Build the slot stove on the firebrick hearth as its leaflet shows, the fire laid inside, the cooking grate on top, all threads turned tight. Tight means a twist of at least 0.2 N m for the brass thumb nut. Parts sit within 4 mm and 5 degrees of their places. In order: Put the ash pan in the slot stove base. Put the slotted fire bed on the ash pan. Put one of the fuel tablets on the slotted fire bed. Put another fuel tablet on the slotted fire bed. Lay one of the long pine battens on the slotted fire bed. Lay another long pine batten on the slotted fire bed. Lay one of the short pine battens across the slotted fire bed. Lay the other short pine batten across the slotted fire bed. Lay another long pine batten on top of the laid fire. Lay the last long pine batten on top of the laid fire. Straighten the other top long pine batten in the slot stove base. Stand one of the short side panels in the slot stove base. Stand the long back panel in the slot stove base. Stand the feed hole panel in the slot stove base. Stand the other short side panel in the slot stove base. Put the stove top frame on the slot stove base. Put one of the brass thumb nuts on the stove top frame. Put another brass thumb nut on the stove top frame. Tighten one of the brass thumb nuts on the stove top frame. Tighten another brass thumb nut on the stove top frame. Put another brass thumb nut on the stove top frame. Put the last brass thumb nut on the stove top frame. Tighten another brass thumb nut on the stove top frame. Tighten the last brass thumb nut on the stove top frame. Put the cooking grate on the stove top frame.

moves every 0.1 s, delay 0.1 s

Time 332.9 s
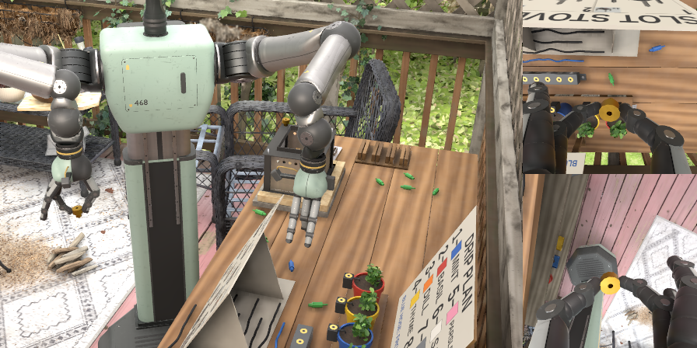C528 R390712607501600501402501482019t500481645i523578645m500518646r477578645e322619625 L532712593501600500535500594019t500519644i523416643m500483646r477411640e551621663

hold
L501500501
hold
B499500504
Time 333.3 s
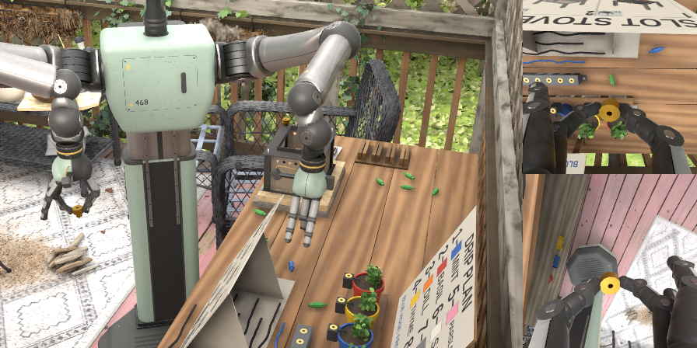C528 R390712607501600501402501482019t500481645i523578645m500518646r477578645e322619625 L532712593500600500534500594019t500519644i523416643m500483646r477411640e550621662

B498501511
B497502519
B496504526
B495505534
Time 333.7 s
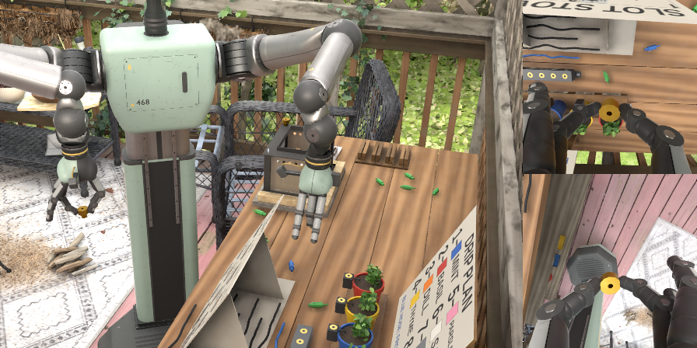C528 R395712606501600501402501478019t500481645i523578645m500518646r477578645e325619623 L537712598500600500531500595019t500519644i523416643m500483646r477411640e552621667

B494505542
L501499502m500519492 B493505548
B492506555
B491507561
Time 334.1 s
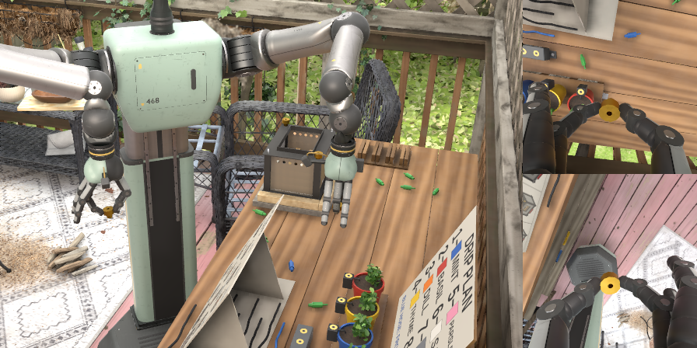C528 R414712607501600501407501463019t500481645i523578645m500518646r477578645e344619611 L556712621500600500515500599019t500519644i523416643m500483646r477411640e561621693

B490507565
B489508570
B488509574
B488509577
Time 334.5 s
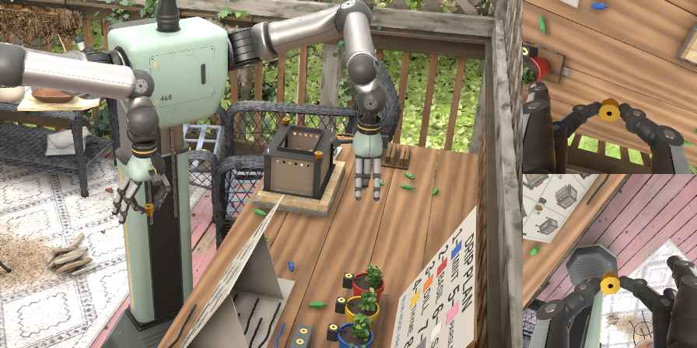C528 R440712612500600501417501445019t500481645i523578645m500518646r477578645e370619602 L575712655500600500495500600019t500519644i523416643m500483646r477411640e565621727

B487509582
B487509583
B487509584
B487509582
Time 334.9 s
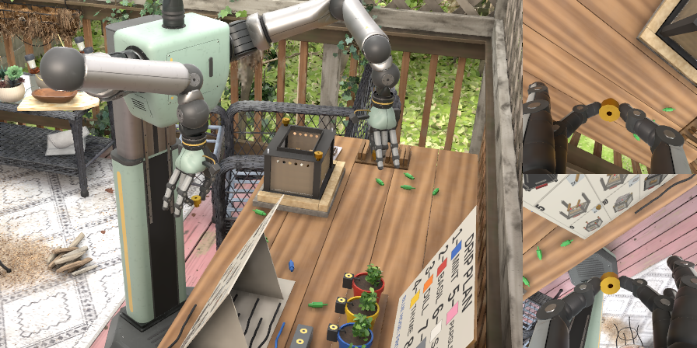C528 R468712626500600501433501426019t500481645i523578645m500518646r477578645e403619598 L588712701500600500470500595019t500519644i523416643m500483646r477411640e561621768

B487509582
Rm500484494 B488509581
B488509580
B488509576
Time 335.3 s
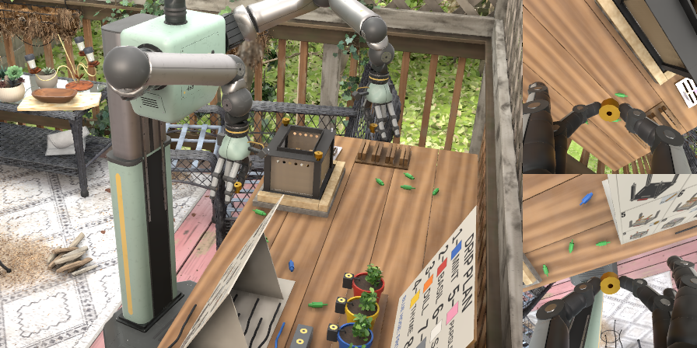C528 R492712645500600501453501412019t500481645i523578645m500518646r477578645e435619602 L590712748500600500448500585019t500519644i523416643m500483646r477411640e547621805

B488508573
B490507568
B490507566
B491507558
